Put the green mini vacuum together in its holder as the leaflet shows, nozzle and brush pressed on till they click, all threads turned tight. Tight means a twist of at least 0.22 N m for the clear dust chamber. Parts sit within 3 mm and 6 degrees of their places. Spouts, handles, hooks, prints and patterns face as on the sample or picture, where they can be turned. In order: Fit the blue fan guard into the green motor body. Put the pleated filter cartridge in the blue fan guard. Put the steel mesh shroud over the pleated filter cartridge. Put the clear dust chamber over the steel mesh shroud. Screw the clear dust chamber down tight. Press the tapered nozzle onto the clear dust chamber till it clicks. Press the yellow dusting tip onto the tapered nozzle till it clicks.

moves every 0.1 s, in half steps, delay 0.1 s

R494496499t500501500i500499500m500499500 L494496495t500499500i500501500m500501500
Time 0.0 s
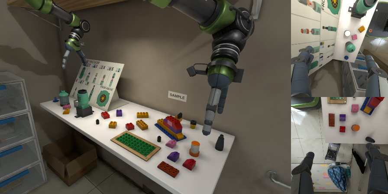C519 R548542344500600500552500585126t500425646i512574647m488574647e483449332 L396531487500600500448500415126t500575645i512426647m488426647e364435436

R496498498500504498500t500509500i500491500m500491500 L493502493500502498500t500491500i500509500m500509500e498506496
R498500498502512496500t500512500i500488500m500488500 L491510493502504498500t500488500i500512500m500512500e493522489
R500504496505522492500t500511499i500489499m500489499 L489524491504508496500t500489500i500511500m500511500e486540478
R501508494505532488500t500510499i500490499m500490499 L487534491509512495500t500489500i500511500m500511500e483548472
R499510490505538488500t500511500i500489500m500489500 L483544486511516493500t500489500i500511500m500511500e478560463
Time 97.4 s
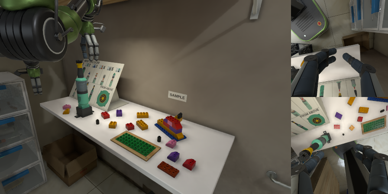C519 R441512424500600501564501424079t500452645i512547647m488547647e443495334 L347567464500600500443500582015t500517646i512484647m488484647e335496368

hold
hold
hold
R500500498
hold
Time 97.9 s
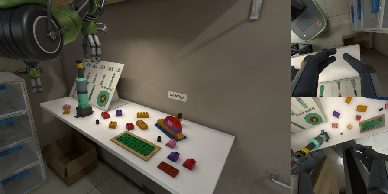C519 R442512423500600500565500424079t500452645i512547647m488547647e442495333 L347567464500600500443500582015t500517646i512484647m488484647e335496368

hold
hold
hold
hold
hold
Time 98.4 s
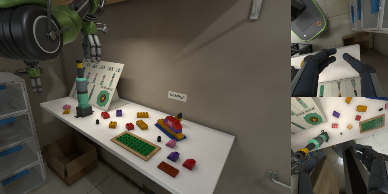C519 R442512423500600500565500424079t500452645i512547647m488547647e442495333 L347567464500600500443500582015t500517646i512484647m488484647e335496368

done
